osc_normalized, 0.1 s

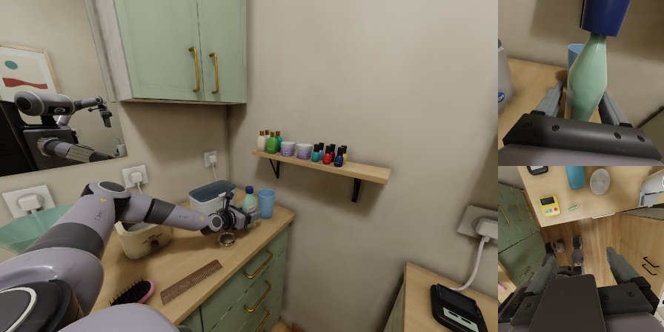R 376 -251 352, 0 0 -100, 0 -100 0, 94. L 582 469 70, 97 0 -23, 0 -100 -1, 65. Head 43 18. Camera 127 64 474, 70 65 -31, 68 -73 0

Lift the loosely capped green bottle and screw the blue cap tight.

[0.000, 0.000, 0.000, 0.000, 0.000, 0.000, -1.00, 0.000, 0.000, 0.000, 0.000, 0.000, 0.000, -0.31, 0.000, 0.000]
